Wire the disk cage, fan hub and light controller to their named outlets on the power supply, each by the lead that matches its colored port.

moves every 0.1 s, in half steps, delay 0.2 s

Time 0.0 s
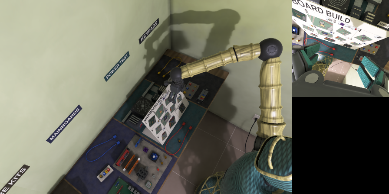C557 R516795434499600500555500583112e631702434

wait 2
R499500498e497494502
Re496488505
Re494482506
R500502500e492478507
Re491474508
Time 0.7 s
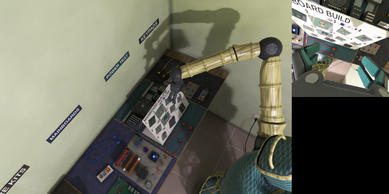C557 R516795434499600500555500583112e631701434

Re491472508
R501500497e491470508
Re488472507
Re490474506
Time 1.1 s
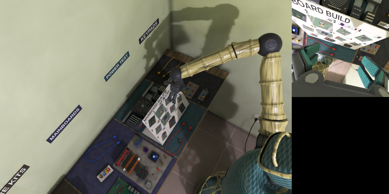C557 R516795435499600500555500583112e629695436

Re491476505
Re491480505
R501498497e496486505
Re498492504
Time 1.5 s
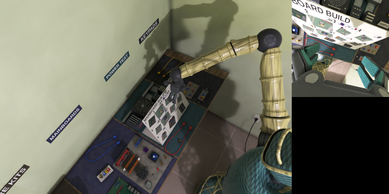C557 R516795434500600500555500583112e626688437

hold
hold
hold
B503500494
B509500479
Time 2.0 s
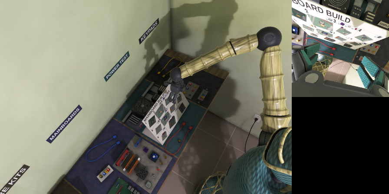C557 R516795434499600500555500583112e625687438

R501500502 B517499462
B523499448
R503500505 B527499441
B528498438
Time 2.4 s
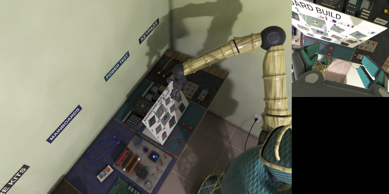C557 R523795442500600501560499580112e632687439

B527499441
B522499452
B516499464
R498498497 B508500481
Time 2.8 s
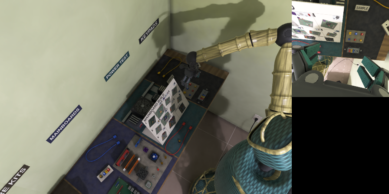C557 R545795465499600500574500568112e652687442

R497498495
R494498494
hold
hold
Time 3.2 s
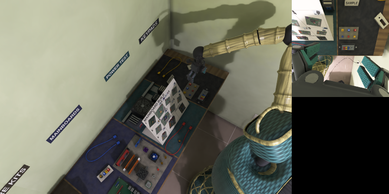C557 R554795472499600500578500562112e659687441

hold
hold
hold
hold
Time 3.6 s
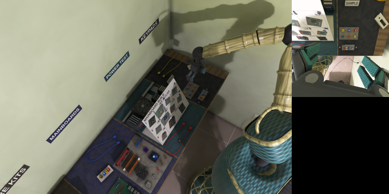C557 R554795472500600501578500562112e658687441

hold
R497510483500510500495
R491520461500522500486
R485530439500534500500
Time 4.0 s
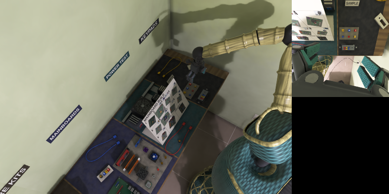C557 R554795472500600501578500562112e658687441

R481540421500544500487e451468480
R480548412500550500500e437464477
R481550409499552498489e425460472
R480550407499552498500e417460466
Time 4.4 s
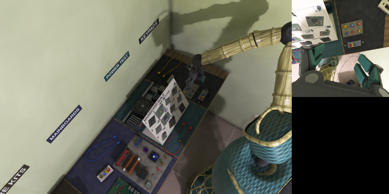C557 R550803457500600501593500537087e647679436

R480550407500552500490e409462461
R480550407498552501500
R480548407498552501490
R481550409500552500500
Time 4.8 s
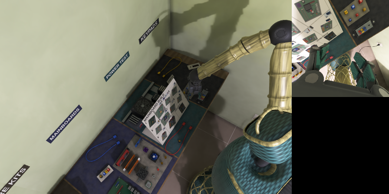C557 R546814439501600501600499502068e632672430

R481550409500552500492e377478434
R481558414498548501500
R483568424498542501497
R486580438498532501500
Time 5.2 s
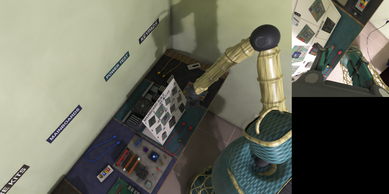C557 R542825419500600501593500463049e605665416

R488588453500520500500
R493586469500510500500
R496576481498504501500
R498554489
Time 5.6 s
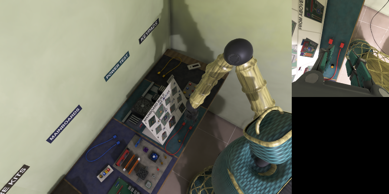C557 R538845404501600501580500440046e568673401

R501536495
R501516497
hold
hold
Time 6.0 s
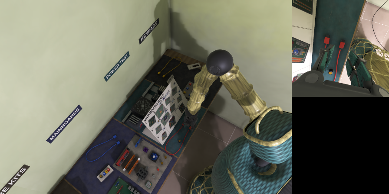C557 R538856403500600500580500440046e559680400

R500500500
hold
hold
R500514500500502500490
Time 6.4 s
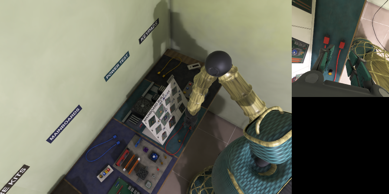C557 R538856402500600500580500440046e558680400

R500530500500502500484
R500540500
R500540500502502499500
R502536499
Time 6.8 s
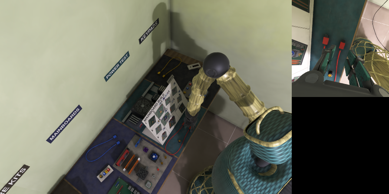C557 R537860402500600500579500439030e553685399

R502530499
R500526500
R500520500
R500510500
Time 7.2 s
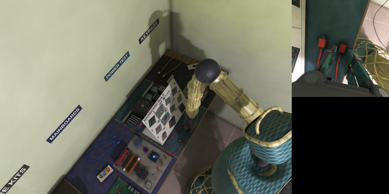C557 R538868402500600500579500438030e545692398

hold
R500500500
hold
R500500500500500500470
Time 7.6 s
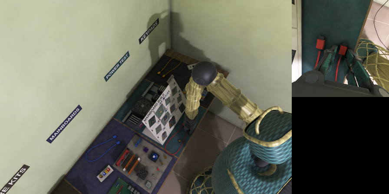C557 R538870403500600500579500438030e544693397

hold
hold
hold
R499498498
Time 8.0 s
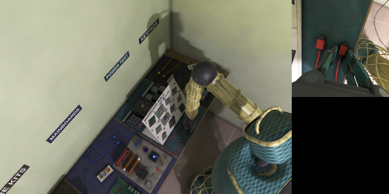C557 R538870403500600500579500438016e544693397

R499480498
R501458497
R500434496e564442510
R499416494e584428513
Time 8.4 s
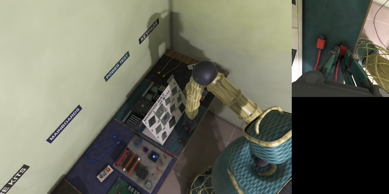C557 R537869402500600500579500438016e545691397

R497404488
R496400481
R496396481
R496394486e617434509
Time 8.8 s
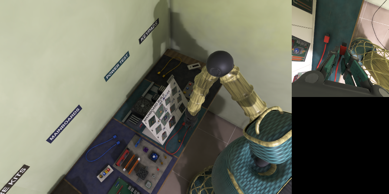C557 R537848400500600501579501438016e567672397

R499394494e621444516
R500396504e623454515
R501396518e624464517
R505398527e621472516
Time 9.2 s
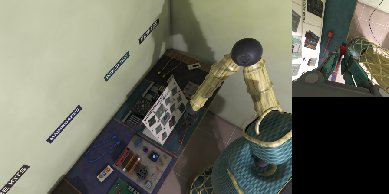C557 R537825398500600501579501438016e593658398

R507402540e615480517
R508406549e605488516
R508410556e597494514
R510412559e588498510
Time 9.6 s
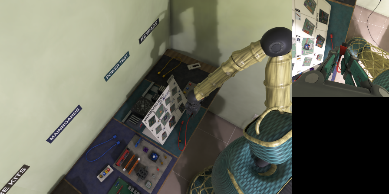C557 R538805403500600500579500438016e613654400

R511414561e580500508
R511414561e570502505
R509412562e564504502
R508412560e556504499
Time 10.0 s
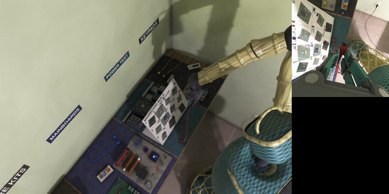C557 R541783418500600500579500438016e638653403

R511412557e547502497
R509412550e540502497
R506414541e531500493
R502418531e523498488
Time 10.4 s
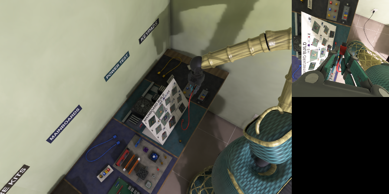C557 R543765429500600500579500438016e648654403

R501428518e522502498
R501438509e527516521
R499454505500498500500e525520530
R500472504e515516521
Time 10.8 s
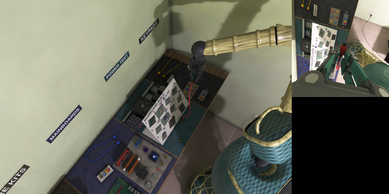C557 R545747436500600500579500438016e654654402

R498488501e507508512
R497496495e500502504
hold
hold
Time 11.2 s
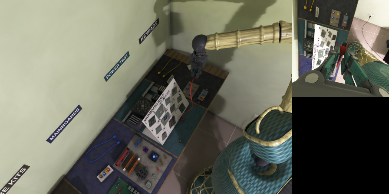C557 R545740437500600500579500439016e658658407

hold
hold
hold
R499490498e504506507
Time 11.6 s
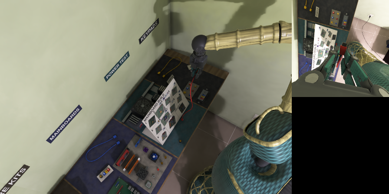C557 R545740436500600500579500439016e658658407

R500478500e511512514
R503464505e517520525
R505452509500496500500e520524530
R509444511500492500500e520516518
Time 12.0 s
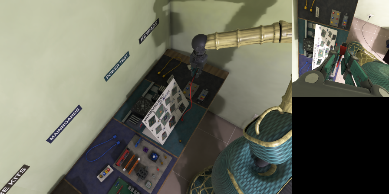C557 R545738436500600500579500439016e659659408

R514442515500490500500e517508506
R520444521500488500500e518508503
R524452528500486500500e520510507
R526468536500482500500e520516514
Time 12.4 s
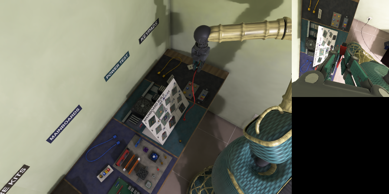C557 R547726439500600500582500443016e664662412

R525482541500478500500e518520522
R523492549500474500500e515526529
R521498555502472499500e512528532
R519500563502470499500
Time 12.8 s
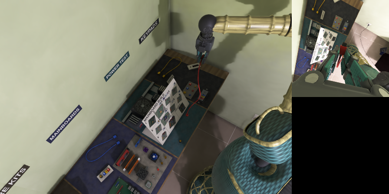C557 R553718447500600500589500455016e669666415

R516500570500466500500
R511500577500462500500
R508500584500460500500e490534541
R504500589500460500500e483534545
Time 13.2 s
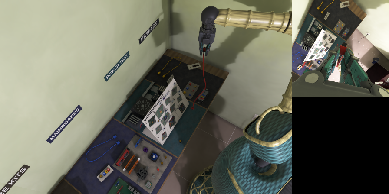C557 R557718461500600500597500477016e671672423

R500500593502458499500e476530542
R494500595502456499500e464526538
R484500594500456500500e454526537
R474500597503458501500e443524537
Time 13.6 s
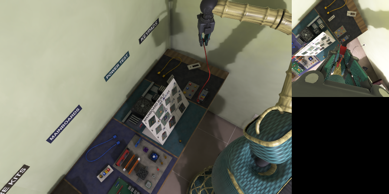C557 R559718481500600500600500508016e667680432

R470500597503458501500e434524537
R467500597502458499500e425524535
R463500594502458499500e418524530
R464500589503462501500e418524526
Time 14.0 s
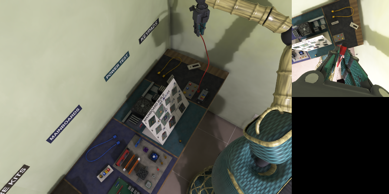C557 R555718502500600499591500541016e654685441

R467500581503466501500e420526522
R471498573503468501500
R474500566503470501500
R475506559502474499500
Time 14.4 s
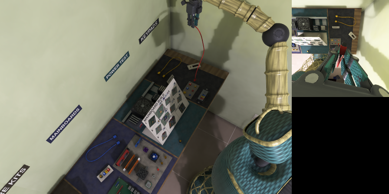C557 R548718522500600499576500565016e636691447

R477512551502476499500
R479526543503480501500
R482540536503484501500
R488550530500486500500
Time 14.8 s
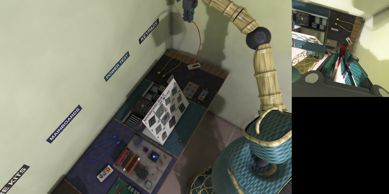C557 R543720537500600499559500581016e617699451

R490556522500490500500
R492556514500494500500e509526515
R495550508500494500500e514522512
R499536503e515514510
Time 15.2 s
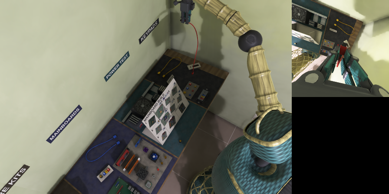C557 R540732544500600500551500586016e614706454

R500524500e514508503
R499510498e507504500
R498502497
hold
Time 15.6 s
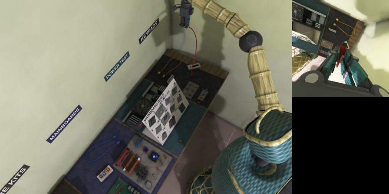C557 R540740545500600500549500587016e617708456

hold
hold
hold
R499496498
